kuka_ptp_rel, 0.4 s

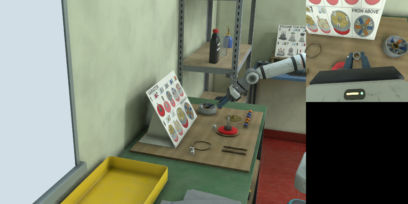R joints -23 3 107 -2 28 2, 588 216 132, 63 24 -74, 37 -93 2, 23. Torso joints 239. Base. Camera -25 1949 799, 48 -81 -34, -86 -51 0

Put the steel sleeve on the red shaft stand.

PTP_REL {A1 -11.31, A2 -3.68, A3 3.96, A4 -25.13, A5 3.30, A6 36.25}
GRIP(17.1)
